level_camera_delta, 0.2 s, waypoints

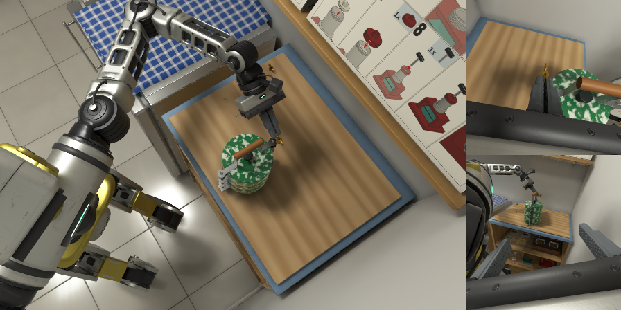R -362 742 -168, 72 14 68, 68 -37 -63, 110. L 104 843 348, 41 65 -64, -84 1 -54, 3. Base. Camera 1055, 0 95 32, 100 0 0

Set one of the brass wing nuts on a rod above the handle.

R500500500 L498499497499500500498 B500500500
